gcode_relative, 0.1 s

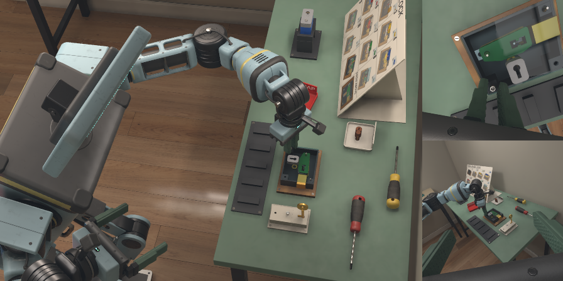R 403 -263 1255, 54 79 -29, 82 -57 -1, 110. L 620 228 894, 1 -2 -100, -57 -82 1, 15. Base. Camera 765 -792 2355, -20 55 -81, 97 22 -9

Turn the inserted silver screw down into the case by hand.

G4 P0
